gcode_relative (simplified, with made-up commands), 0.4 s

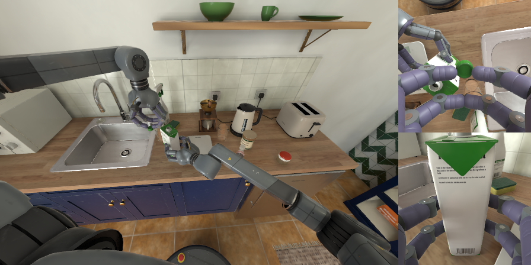R 551 297 82, 48 83 -28, 87 -50 0, 50, tips 22 -35 176, 22 35 175, -22 35 176, -22 -35 176. L 516 366 230, -1 0 -100, -21 98 0, 18, tips 22 18 157, 22 -19 156, -22 -7 156, -22 7 156. Camera 129 25 610, 71 22 -67, 29 -96 0

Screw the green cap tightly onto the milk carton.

T1 G91 G1 X0.1 Y-0.2 Z0.0 A0.0 B0.0 C0.0 S35.8
T2 G91 G1 X53.4 Y-21.0 Z7.7 A0.2 B0.0 C27.0 S3.2
